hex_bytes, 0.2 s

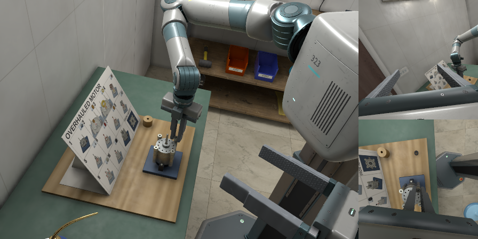R 98 826 794, 0 100 0, 90 0 -43, 15. L 167 392 324, -76 7 65, 64 27 72, 128. Base. Camera 1783, 9 68 73, 99 -13 0

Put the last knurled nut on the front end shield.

7FB7FF847800800800FFF800800800800800800000800800800
